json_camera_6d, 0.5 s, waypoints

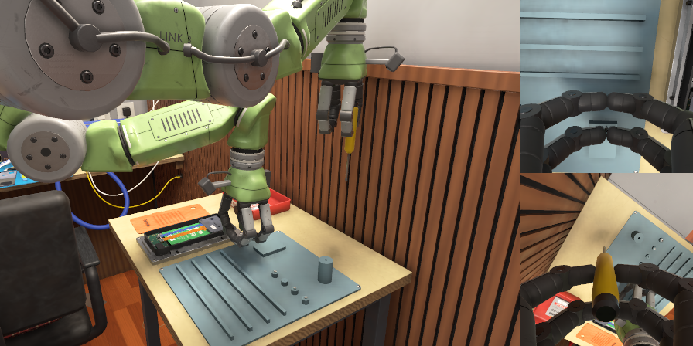R 135 -64 646, 0 94 33, -38 31 -87, 11, tips 19 -14 130, 18 13 131, -18 6 130, -18 -6 130. L -30 129 713, -5 95 29, -54 -27 80, 0, tips 18 7 130, 18 -6 130, -18 -8 131, -18 8 131. Base. Camera 1218, 0 -94 -34
{"right": {"position": [0.135, -0.064, 0.646], "rotation": [0.926, 0.123, -0.356, -0.376, 0.309, -0.873], "gripper": 0.011, "thumb": [0.019, -0.014, 0.130], "index": [0.018, 0.013, 0.131], "middle": [-0.018, 0.006, 0.130], "ring": [-0.018, -0.006, 0.130]}, "left": {"position": [-0.030, 0.129, 0.713], "rotation": [-0.840, 0.120, -0.530, -0.541, -0.273, 0.796], "gripper": 0.000, "thumb": [0.018, 0.007, 0.130], "index": [0.018, -0.006, 0.130], "middle": [-0.018, -0.008, 0.131], "ring": [-0.018, 0.008, 0.131]}, "base": [0.000, 0.000, 0.000]}

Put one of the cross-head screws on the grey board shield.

{"right": {"position": [0.134, -0.064, 0.646], "rotation": [0.926, 0.122, -0.356, -0.376, 0.309, -0.873], "gripper": 0.000, "thumb": [0.018, -0.006, 0.126], "index": [0.025, -0.001, 0.123], "middle": [-0.018, -0.005, 0.122], "ring": [-0.018, 0.006, 0.122]}, "left": {"position": [-0.074, 0.106, 0.782], "rotation": [-0.839, 0.117, -0.531, -0.541, -0.279, 0.793], "gripper": 0.000, "thumb": [0.018, 0.007, 0.129], "index": [0.018, -0.005, 0.128], "middle": [-0.018, -0.004, 0.129], "ring": [-0.018, 0.004, 0.129]}, "base": [0.000, 0.000, 0.000]}
